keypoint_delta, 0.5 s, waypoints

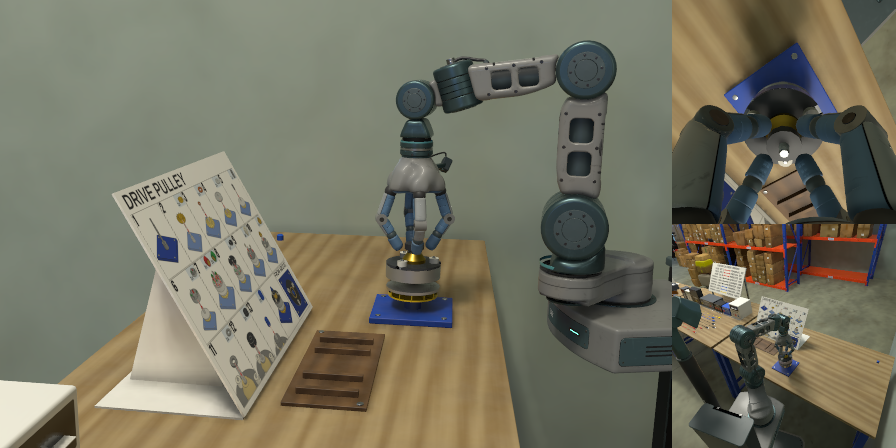R 149 333 1431, 1 100 0, 5 0 -100, 42, tips 0 -30 157, 30 0 157, 0 30 158, -30 0 157. Base. Camera 473, 0 21 98, 100 -1 0

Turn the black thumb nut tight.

R500500500507500473493500527t500509500i493500500m500492500r509500500 B500500500
